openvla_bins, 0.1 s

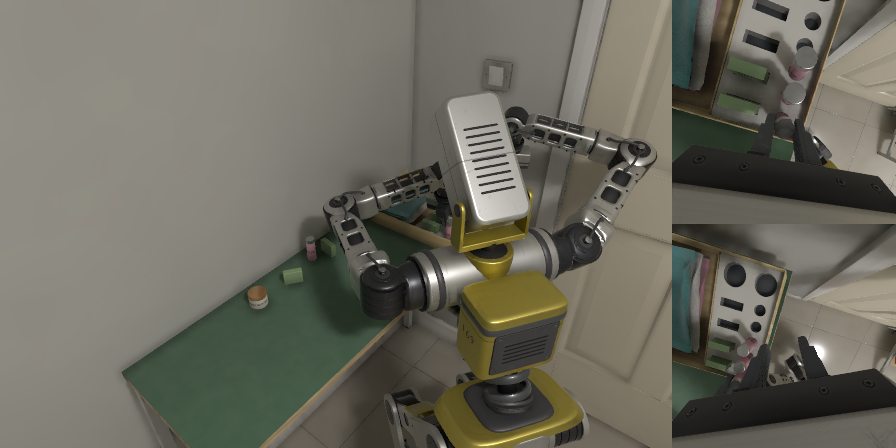R 485 -119 1385, 9 72 69, 98 7 -20, 40. L 336 -1 1394, 26 62 74, 80 30 -52, 25. Base. Camera 886, -6 -83 -56

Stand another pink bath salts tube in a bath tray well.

128 128 128 128 128 128 92 128 128 128 128 128 128 93 128 128 128
